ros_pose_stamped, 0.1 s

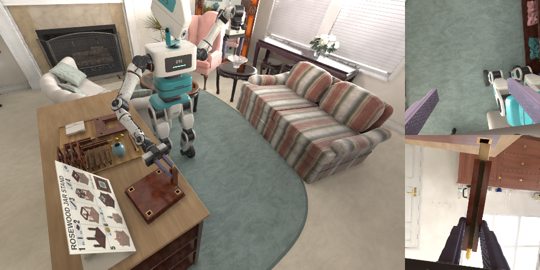R 771 -384 985, 98 18 -9, -17 98 6, 25. L 298 324 1267, 0 0 -100, 0 -100 0, 128. Base. Camera 1264 -607 1716, -59 45 -67, 56 82 6
right_pose: {position: {x: 0.7709, y: -0.3838, z: 0.9852}, orientation: {x: -0.043, y: 0.736, z: 0.080, w: 0.671}}
right_gripper: {position: 0.0253}
left_pose: {position: {x: 0.2983, y: 0.3239, z: 1.2666}, orientation: {x: 1.000, y: 0.000, z: 0.000, w: 0.000}}
left_gripper: {position: 0.1280}
base: {forward: 0.0000, left: 0.0000, turn_left: 0.000}

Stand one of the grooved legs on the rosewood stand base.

right_pose: {position: {x: 0.7832, y: -0.3738, z: 0.9763}, orientation: {x: -0.059, y: 0.708, z: 0.060, w: 0.702}}
right_gripper: {position: 0.0004}
left_pose: {position: {x: 0.2981, y: 0.3239, z: 1.2666}, orientation: {x: 1.000, y: 0.000, z: 0.000, w: 0.000}}
